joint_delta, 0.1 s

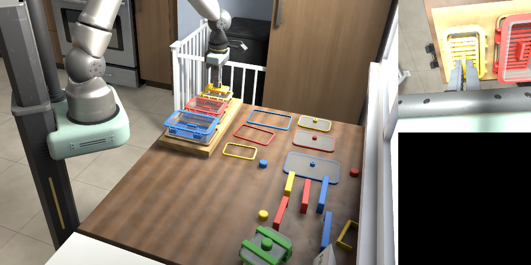R joints -26 26 -28 118 18 41 30, 482 19 102, 0 0 -100, -69 -72 0, 5. Torso joints 496. Base. Camera -36 -1087 686, 31 78 -55, 93 -37 1

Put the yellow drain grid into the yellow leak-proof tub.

R505507504502505492495495 B500500500
